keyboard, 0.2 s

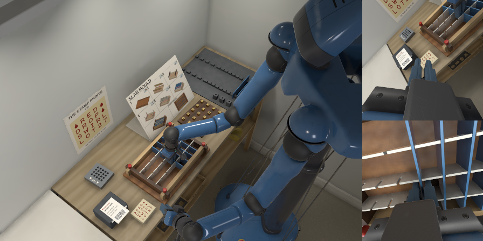R -26 1523 933, 0 100 0, 59 0 81, 13. L -46 1328 584, -48 57 67, 83 55 12, 10. Base. Camera 1580, 1 79 62, 100 -2 0

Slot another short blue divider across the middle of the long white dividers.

R> z5
